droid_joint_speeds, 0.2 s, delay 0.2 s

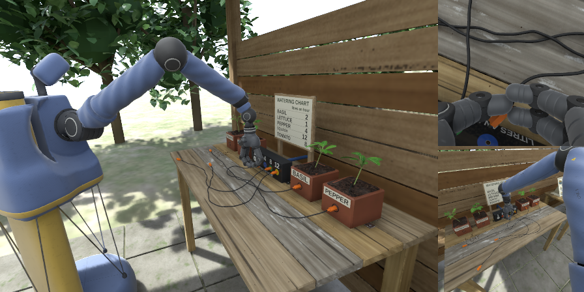R joints -7 122 -28 92 -57 26 29, 473 -914 47, -7 -6 -100, 41 91 -9, 0, tips 0 -10 159, 15 3 159, -15 7 161. Torso joints 547. Base. Camera -627 -1304 524, 85 44 -29, 44 -89 -7

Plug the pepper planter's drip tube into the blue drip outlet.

[-0.05, 0.00, 0.17, 0.18, 0.06, -0.05, -0.12, 1.00, 0.000, 0.000, 0.000, 0.000, 0.000, 0.000, 0.000, 0.000, 0.000, 0.000, 0.000, 0.000, 0.00]
